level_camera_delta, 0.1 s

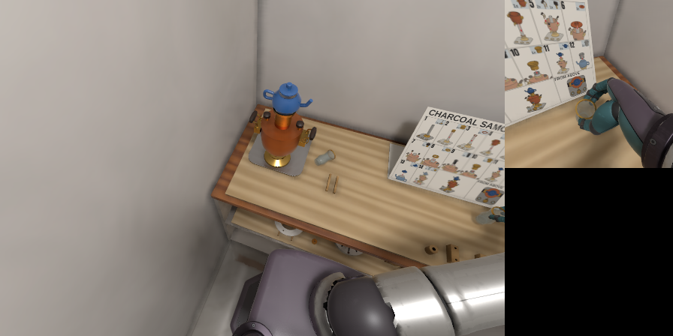R 824 746 267, -19 88 43, 92 0 40, 36, tips 15 19 124, 24 72 125, 6 70 125, -10 43 56, -22 42 51. Base. Camera 857, 0 86 51, 100 0 0

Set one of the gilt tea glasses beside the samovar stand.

R461487528500492500486t502513498i499492498m500494498r500500500l500500500 B500500500
